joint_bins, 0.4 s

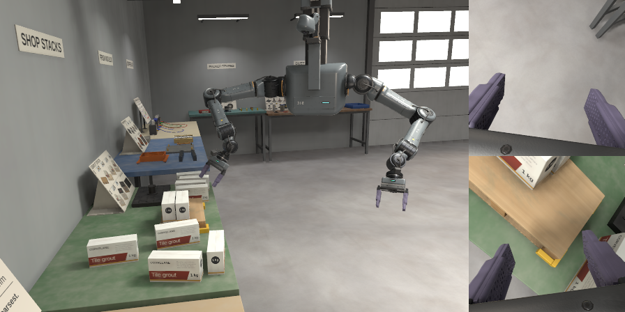R joints 75 69 -112 106 -52 -53 -50, 446 -496 167, 39 -48 -79, -25 -87 42, 80. L joints 5 62 -37 101 -21 -27 -110, 491 367 110, 60 -12 -79, -20 -98 0, 94. Torso joints 520. Base. Camera 2085 186 688, -93 -30 -22, -30 95 -4

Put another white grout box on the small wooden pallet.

109 170 127 165 145 112 165 218 128 128 128 128 128 128 128 255 128 128 128 128
